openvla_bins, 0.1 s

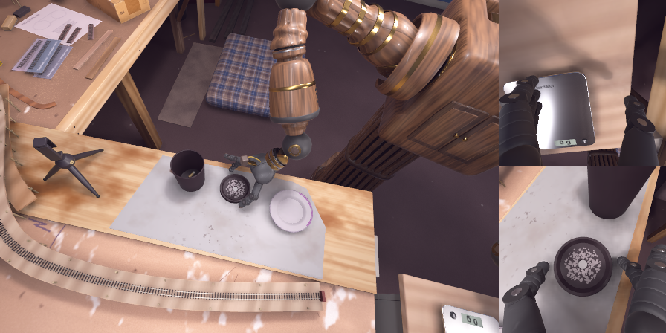R -38 59 728, -69 49 52, -28 -86 43, 107, tips 0 -63 145, 23 101 131, 0 61 146, -23 101 131. L 532 539 543, -11 47 88, -89 -43 12, 126, tips 0 76 145, 23 -74 147, 0 -74 147, -23 -74 147. Camera 696, 11 -47 -88

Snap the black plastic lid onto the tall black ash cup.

128 128 129 128 128 128 217 128 128 128 128 128 128 128 128 128 128 128 128 128 128 128 128 128 128 255 128 128 128 128 128 128 128 128 128 128 128 128
